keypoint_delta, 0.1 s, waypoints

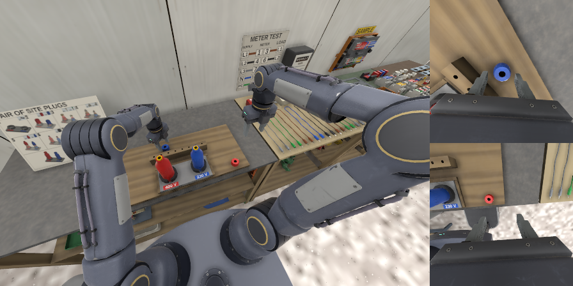R 158 429 403, 0 100 0, 94 0 34, 63. L -278 615 475, 0 100 0, 34 0 94, 56. Base. Camera 677, 0 78 62, 100 0 0

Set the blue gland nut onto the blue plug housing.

R500500500 L501521502500500500499500500 B500500499
